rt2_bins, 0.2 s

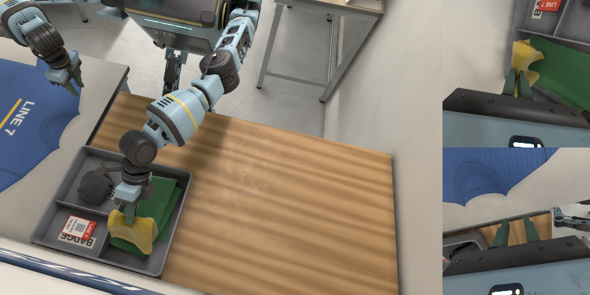R 444 -255 934, 0 0 -100, -100 2 0, 30. L 818 103 955, 64 -2 -77, -77 0 -64, 8. Base. Camera 933 344 1698, -46 -7 -89, -24 97 5

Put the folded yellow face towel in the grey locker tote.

0 128 128 128 128 128 128 185 102 128 114 128 151 129 246 128 128 128
